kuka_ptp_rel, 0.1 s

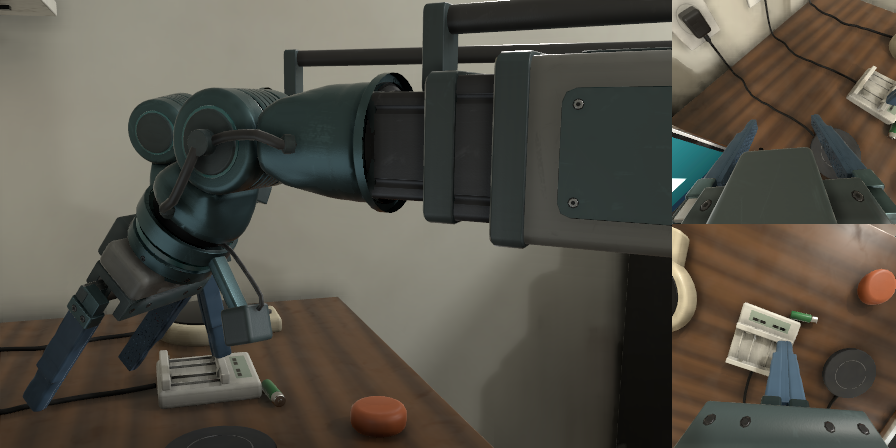R joints -14 138 138 -7 -97 -47, 685 -44 61, -9 -15 -98, -87 50 0, 0. L joints 0 16 16 0 -50 0, 637 170 113, 64 0 -77, 0 -100 0, 80. Torso joints 567. Camera 216 523 316, 49 -86 -17, -87 -49 0

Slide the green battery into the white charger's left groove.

R: PTP_REL {A1 0.10, A2 -6.2, A3 -6.2, A4 0.22, A5 1.65, A6 -7.86}
R: GRIP(36.0)
